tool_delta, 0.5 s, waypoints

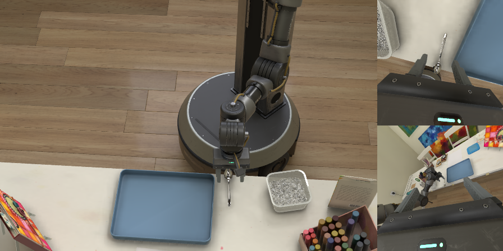R -175 1249 1498, 24 40 -88, -91 40 -7, 110. L 89 1682 1062, 0 100 -9, -100 0 0, 61. Camera 1754, -2 80 60, 100 3 0

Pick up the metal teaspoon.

R500500500 L511503528500490500462
